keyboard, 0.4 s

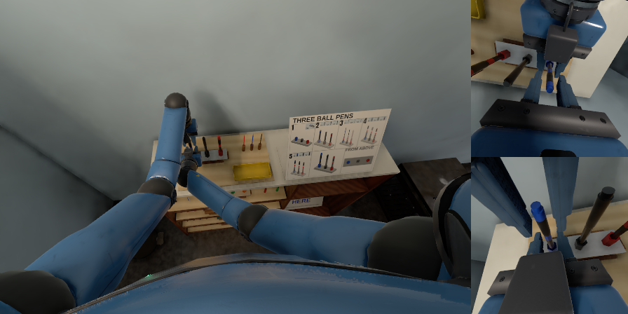R -200 775 516, -10 50 86, 99 0 12, 30. L -200 716 515, 0 100 0, -99 0 -12, 32. Base. Camera 859, 0 85 52, 100 0 0

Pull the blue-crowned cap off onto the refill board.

R> w1 x30 L> s1 x32
